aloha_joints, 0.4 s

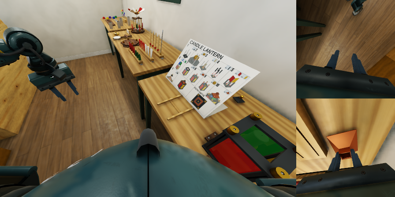R joints 81 119 -110 59 -94 68 -88, -49 -812 58, -31 -19 -93, 52 -85 0, 31. L joints 98 72 -90 113 -85 96 -93, 400 339 182, -1 0 -100, -72 70 0, 40. Torso joints 425. Base. Head 0 49. Camera 108 0 490, 66 0 -75, 0 -100 0
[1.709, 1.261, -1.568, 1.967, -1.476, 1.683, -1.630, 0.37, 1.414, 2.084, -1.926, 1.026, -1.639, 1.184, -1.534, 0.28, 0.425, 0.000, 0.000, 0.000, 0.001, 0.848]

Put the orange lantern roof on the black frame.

[1.709, 1.262, -1.568, 1.966, -1.475, 1.683, -1.632, 0.37, 1.385, 2.113, -1.837, 1.064, -1.667, 1.249, -1.517, 0.00, 0.424, 0.000, 0.000, 0.000, 0.001, 0.847]
